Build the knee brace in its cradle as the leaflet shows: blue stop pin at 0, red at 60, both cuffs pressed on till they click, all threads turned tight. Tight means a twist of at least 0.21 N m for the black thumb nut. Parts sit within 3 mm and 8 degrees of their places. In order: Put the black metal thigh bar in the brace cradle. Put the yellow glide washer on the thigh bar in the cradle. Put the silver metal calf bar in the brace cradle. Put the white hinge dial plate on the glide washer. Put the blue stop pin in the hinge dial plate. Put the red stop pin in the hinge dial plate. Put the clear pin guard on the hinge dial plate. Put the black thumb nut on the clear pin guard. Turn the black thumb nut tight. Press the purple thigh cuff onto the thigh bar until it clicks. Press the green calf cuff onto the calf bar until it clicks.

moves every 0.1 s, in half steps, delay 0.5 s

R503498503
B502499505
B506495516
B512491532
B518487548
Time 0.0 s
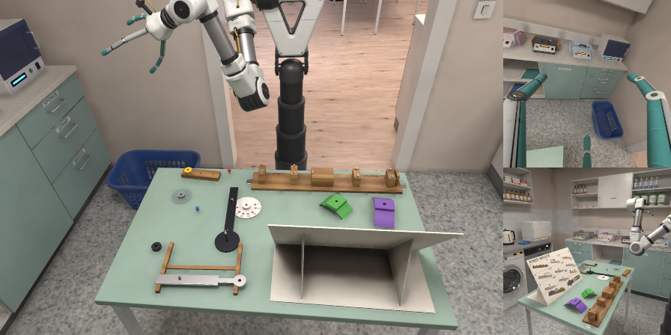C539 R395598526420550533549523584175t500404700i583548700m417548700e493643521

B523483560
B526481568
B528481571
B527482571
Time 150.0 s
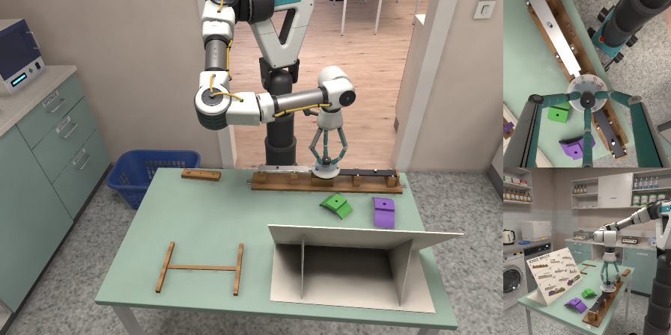C539 R553689484500600500589500546034t500478699i520513699m480513699e468616457

R501498503499412502500
R501500503499382502500e502464484
R501498503500362500500
R501498503500354500500
R501498503500352500500
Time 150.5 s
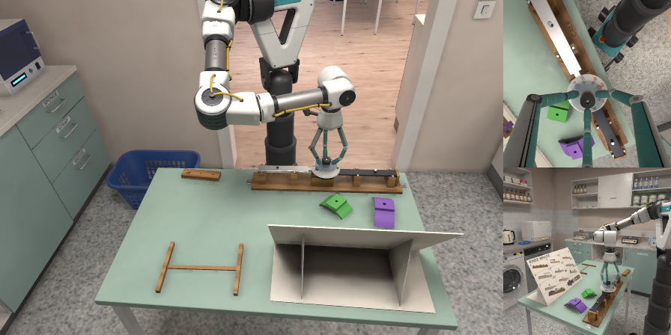C539 R553689484500600500587500549037t500475700i522513699m479513699e468616457

R501498503500350500500e506456485
R501498503502350501500
R502498501502350501500
R501498503502350501500
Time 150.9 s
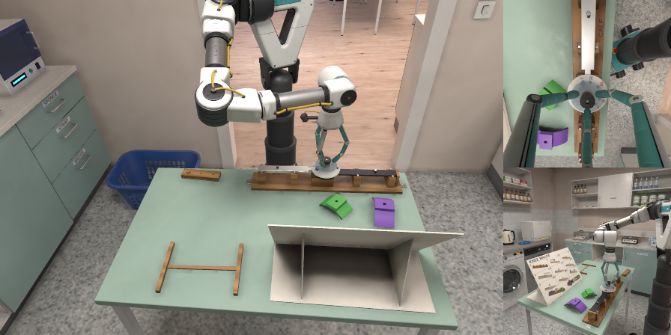C539 R553689484499600500549500587038t500475700i522513699m478513699e470611455

R501498503500350500500
R499498502500350500500
R501498503500350500500
R501498503500348500500e508460490
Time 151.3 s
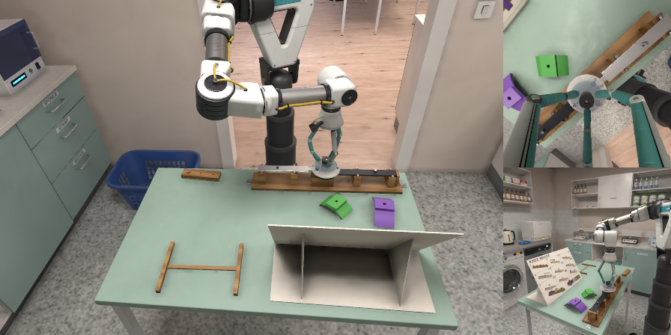C539 R553689484500600500470500595038t500475700i522513699m478513699e471605453

R501498503500348500500
R501496503502348501500
R501496503502354501500
R501498503502372501500
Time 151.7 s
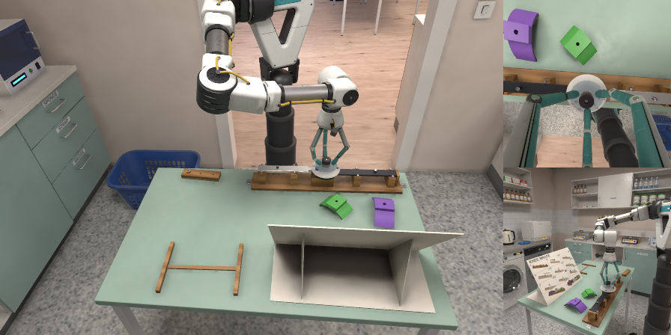C539 R553689484499600500410499543038t500475700i522513699m478513699e473600451

R501498503500396500500t500503500i498498500m502498500
R501500503500432500500t500506500i496497500m504497500
hold
Rt500506500i496498500m504498500
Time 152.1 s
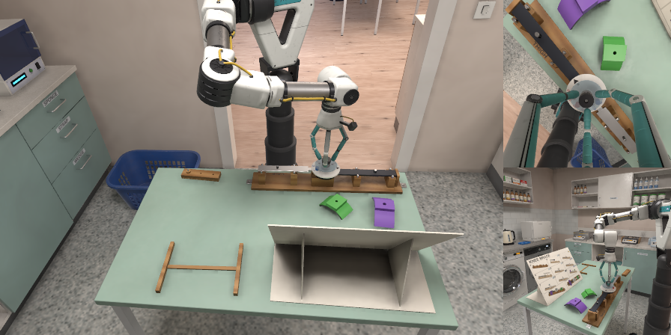C539 R553689484500600500407499463038t500475700i522513699m478513699e475594450

Rt500501499i496498500m504498500
Rt500505498i495497498m504497498
Rt500513496i486491495m513492495
Rt500521493i477486490m522487491
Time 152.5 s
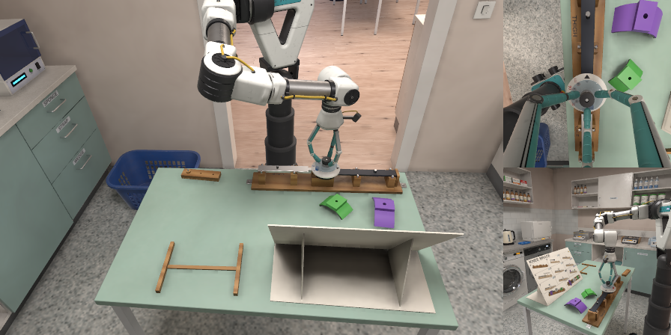C539 R553689484499600500446499416032t500478700i520511699m480512699e476591450

R501498503500504500500t500521492i475485489m524487490
R501498503500524500500t500517494i479487491m519488492
R501496503500550500500t500513496i483489493m515490494
R499496502500584500500
R501498503500614500500m515489494
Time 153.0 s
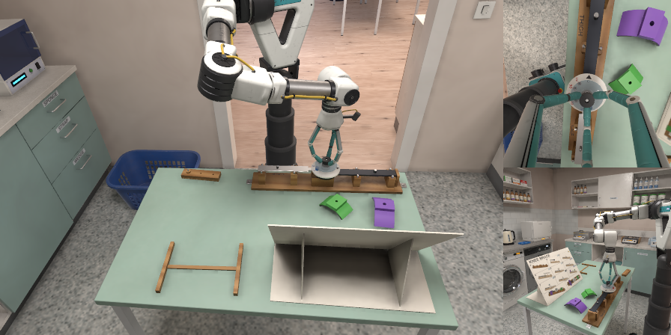C539 R553689484499600500451500413025t500481699i517510699m484509699e476591450

R501498503498634499500i482490493
R501498503498642499500e491522505
R501498503497644501500
R501498503500646500500
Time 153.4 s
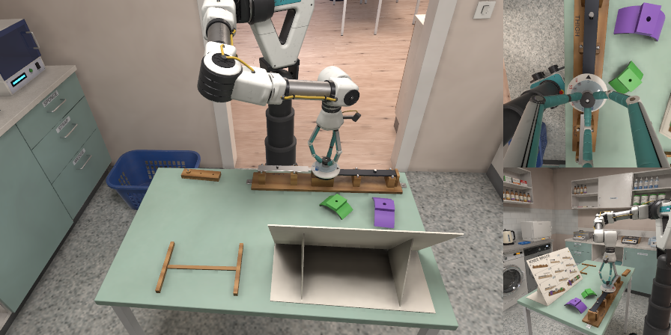C539 R553689484500600500446500416023t500482698i516510699m485510698e476591450

R501498503500646500500
R501498503500646500500
R501498503498646499500
R501498503497646501500
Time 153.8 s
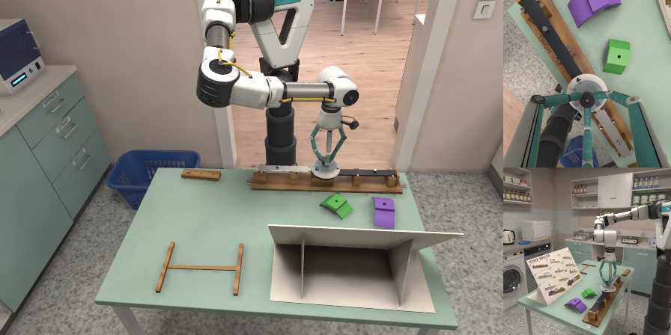C539 R553689484500600500404500470024t500482699i516510699m485510699e474595450

R500498504497648501500
R500498504500648500500e487532510
R500498504500648500500
R501498503500646500500
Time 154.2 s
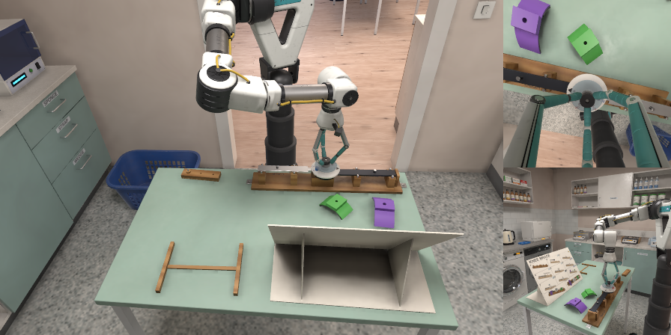C539 R553689484500600500408500538024t500482699i516510699m485510699e472600451

R500498504498646499500
R501498503497642501500
R500498504498626499500t500513496
R501498503500602500500t500514496i481490493m516488494
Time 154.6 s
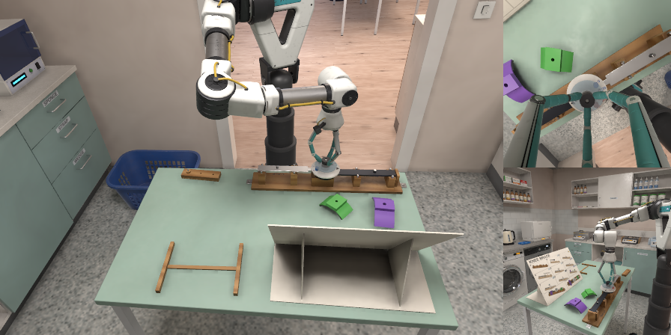C539 R553690484499600500463500593023t500482699i516510699m485510699e471606453

R501498503500566500500t500513496i482491493m514488494
Rt500515496i478490492m516486493
Rt500517494i476489490m518484491
Rt500519493i473488489m521483490
